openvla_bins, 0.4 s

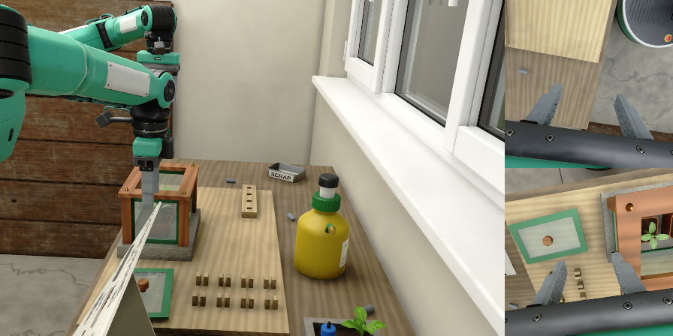R -201 50 1004, -6 94 32, -3 -33 94, 60. L -260 -199 1412, -6 94 33, -100 -5 -3, 70. Base. Camera 567, 6 -94 -32

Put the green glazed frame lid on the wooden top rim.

127 178 90 129 122 126 139 128 128 128 128 128 128 163 128 128 128
